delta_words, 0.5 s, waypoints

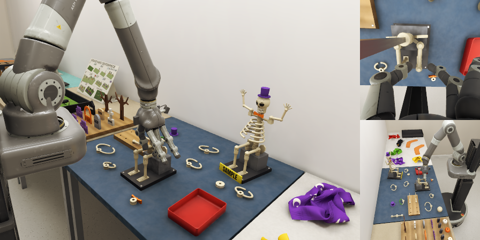R -93 491 930, 4 100 4, 69 0 -72, 37, tips 0 -31 175, 30 124 158, 0 29 178, -30 124 157. Base. Camera 636, 2 37 93, 100 -5 0

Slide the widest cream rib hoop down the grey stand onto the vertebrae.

R left 69 up 91 near 13 tipnear 5 ccw 20 tipleft 3 open 1t500500500i500501499m500500500r500500500 B500500500
